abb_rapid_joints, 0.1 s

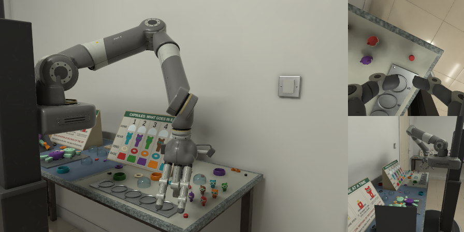R joints 12 64 -59 123 65 60 12, 258 -384 73, 0 1 -100, -89 -45 -1, 22, tips 0 -24 158, 30 122 160, 0 22 160, -30 124 157. Torso joints 855. Base. Camera -376 -929 441, 73 67 -15, 67 -74 1
MoveAbsJ [12.3,64.1,-59.0,122.8,65.1,60.4,12.1], vmax, fine, tool0;
g_MoveTo 21.8;
Set_thumb [0.0,-23.6,157.8];
Set_index [30.3,121.7,159.8];
Set_middle [0.0,21.6,159.9];
Set_ring [-30.3,124.4,157.1];
Set_torso [854.6];
Set_base [0.0,0.0,0.0];

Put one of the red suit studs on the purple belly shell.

MoveAbsJ [14.5,65.9,-58.9,119.4,64.4,61.1,14.5], vmax, fine, tool0;
Set_thumb [0.0,-23.4,157.9];
Set_index [30.3,124.6,156.7];
Set_middle [0.0,21.0,159.9];
Set_ring [-30.3,124.5,157.6];
